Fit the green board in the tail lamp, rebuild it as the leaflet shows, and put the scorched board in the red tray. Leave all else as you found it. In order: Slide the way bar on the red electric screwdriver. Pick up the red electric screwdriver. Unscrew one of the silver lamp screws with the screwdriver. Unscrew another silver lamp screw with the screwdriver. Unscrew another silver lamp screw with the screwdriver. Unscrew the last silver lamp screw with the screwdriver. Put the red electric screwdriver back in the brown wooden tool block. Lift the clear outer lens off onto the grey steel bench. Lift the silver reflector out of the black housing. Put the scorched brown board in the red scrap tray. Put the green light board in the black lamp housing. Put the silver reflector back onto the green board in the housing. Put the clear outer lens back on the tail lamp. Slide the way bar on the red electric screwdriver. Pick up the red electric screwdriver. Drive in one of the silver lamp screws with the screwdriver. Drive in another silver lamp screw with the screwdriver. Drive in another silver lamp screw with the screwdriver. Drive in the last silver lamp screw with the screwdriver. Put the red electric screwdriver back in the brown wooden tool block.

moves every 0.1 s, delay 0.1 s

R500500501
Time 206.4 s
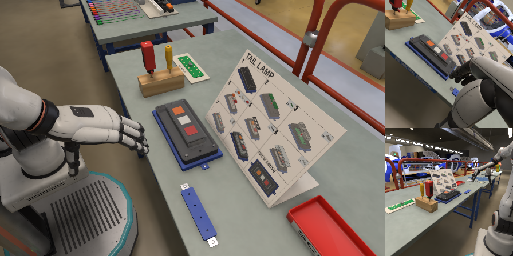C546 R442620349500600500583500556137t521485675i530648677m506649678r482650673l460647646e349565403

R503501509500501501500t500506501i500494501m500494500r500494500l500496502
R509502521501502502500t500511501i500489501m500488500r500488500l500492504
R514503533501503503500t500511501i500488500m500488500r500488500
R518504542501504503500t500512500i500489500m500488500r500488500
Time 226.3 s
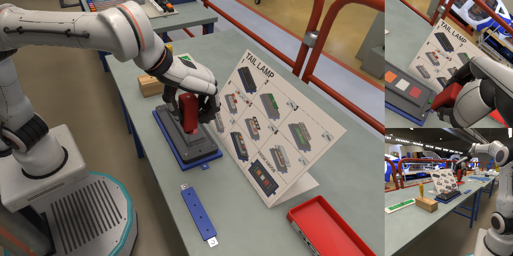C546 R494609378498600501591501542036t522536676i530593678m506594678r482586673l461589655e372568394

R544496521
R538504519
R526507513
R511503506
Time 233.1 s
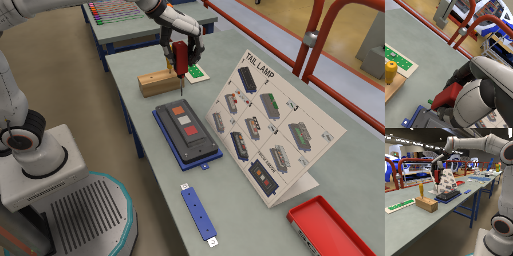C546 R485609446499600500590501543036t522536676i530593678m506594678r482586673l461589655e360566405

R501507501
R502510500
R501509500
R500507499
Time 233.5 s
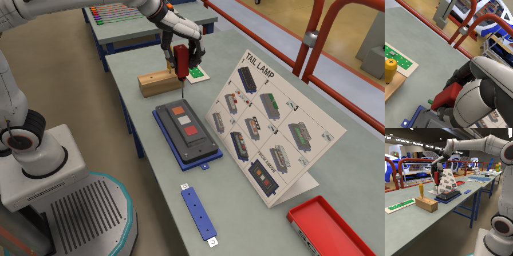C546 R486613446499600500590501543036t522536676i530593678m506594678r482586673l461589655e360566405

R499507499
R499507499
R499509500
R499511500
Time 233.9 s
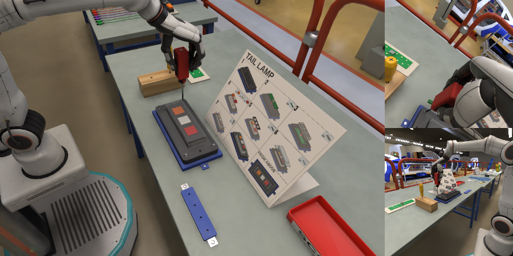C546 R486615446500600500590500543036t522537676i530593678m506594678r482586673l461589655e359565404

hold
hold
R500509500
hold
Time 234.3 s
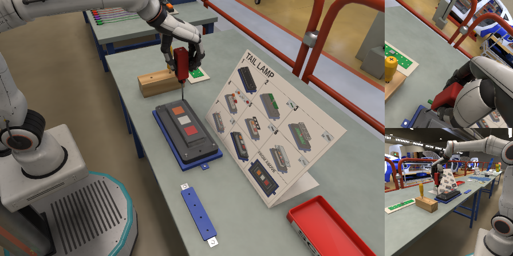C546 R486615446500600500591500542036t522537676i530593678m506594678r482586673l461589655e359565404

hold
hold
hold
R500509500
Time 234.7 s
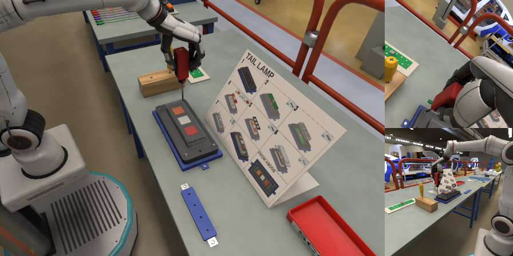C546 R486615446500600500591500542036t522537676i530593678m506594678r482586673l461589655e359566404

hold
hold
R500509499
hold
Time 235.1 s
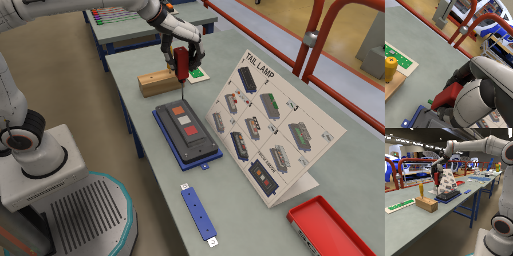C546 R486615446500600500591500542036t522537676i530593678m506594678r482586673l461589655e359566404

R500509500
R500509500
R500509500
hold
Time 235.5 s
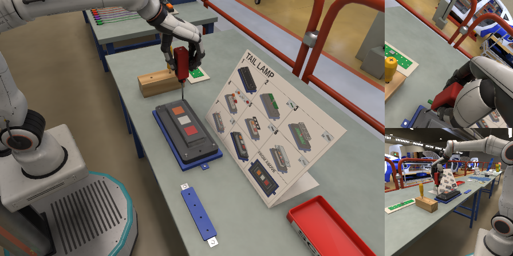C546 R486615446500600500591500542036t522537676i530593678m506594678r482586673l461589655e359566404

hold
R500509500
hold
hold
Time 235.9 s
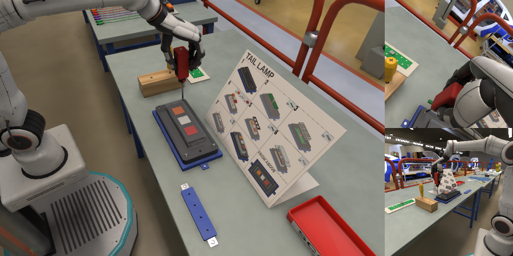C546 R486614446500600500591500542036t522537676i530593678m506594678r482586673l461589655e359566404

R500509499
hold
hold
hold
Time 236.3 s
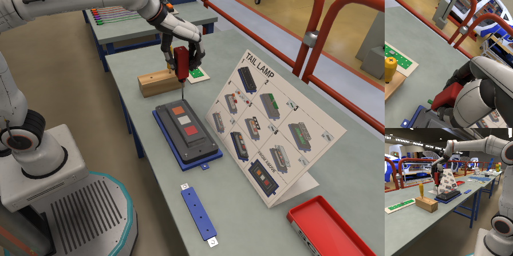C546 R486614446500600500591500542036t522537676i530593678m506594678r482586673l461589655e359566404

hold
hold
hold
hold
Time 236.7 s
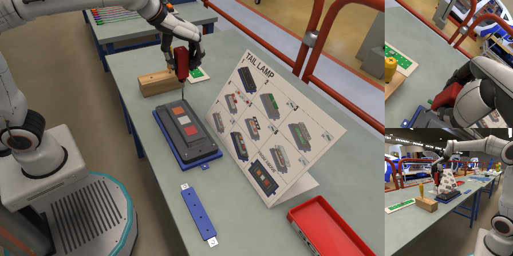C546 R486614446500600500591500542036t522537676i530593678m506594678r482586673l461589655e359566404

R500505500
R500500500
R500496500
R499492500
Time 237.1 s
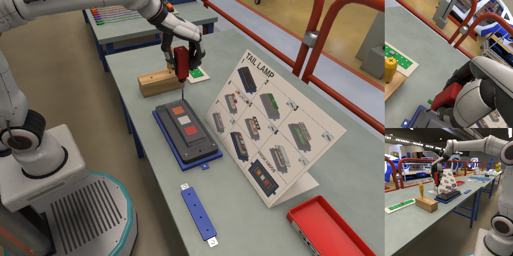C546 R486614446499600500591501542036t522536676i530593678m506594678r482586673l461589655e360566405

R499492500
hold
R499498499
hold
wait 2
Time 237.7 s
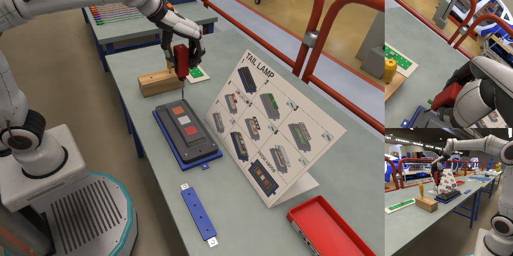C546 R486612446500600500590500543036t522536676i530593678m506594678r482586673l461589655e360566405

hold
R500499499
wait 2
R499498499
hold
R493496505
R483492515
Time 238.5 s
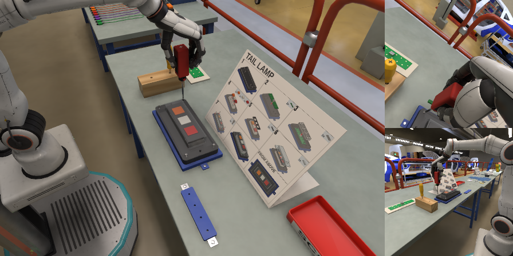C546 R486612446500600500591501542036t522536676i530593678m506594678r482586673l461589655e360566405

R472488525
R465486532500501500500
R461485535
R461484535500500501500
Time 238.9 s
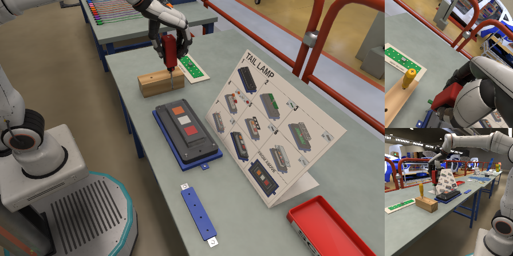C546 R473608458500600500591500541036t522536676i530593678m506594678r482586673l461589655e353565403

R462486535
R462487536501500501500
R468494529
R478504520500500501500
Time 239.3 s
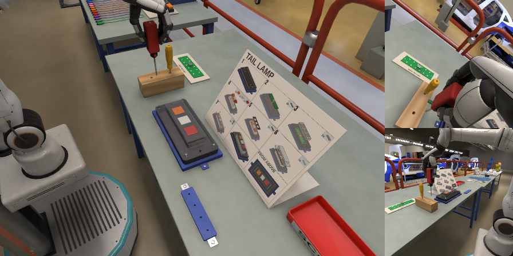C546 R457602473500600500591500541036t522536676i530593678m506594678r482586673l461589655e346565400

R488509510
R496505503
R499499499501500501500
R500498499
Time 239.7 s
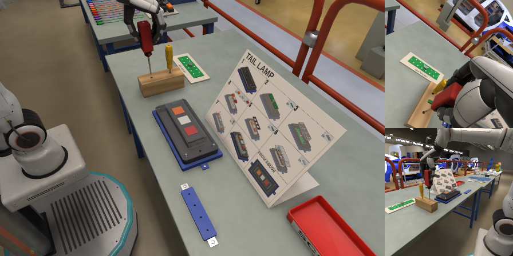C546 R452605477499600500591501541036t522536676i530593678m506594678r482586673l461589655e345565398

hold
R500502499
R500506499
R500510500
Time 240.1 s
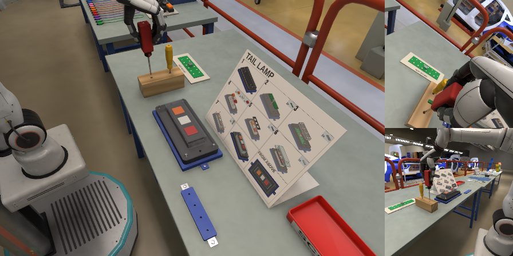C546 R452606477499600500591501541036t522536676i530593678m506594678r482586673l461589655e345565398

R500512500501499500500
R500514499
R500516498500500500500
R499521499
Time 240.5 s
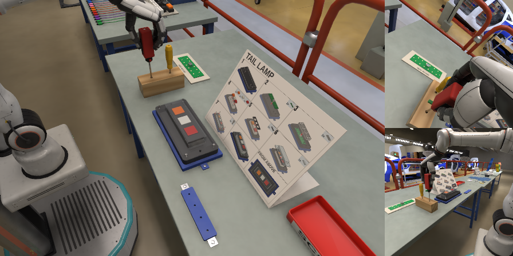C546 R452612477498600501591501541036t522536676i530593678m506594678r482586673l461589655e344565398

R499525500
R499523499
R499517499
R499509499
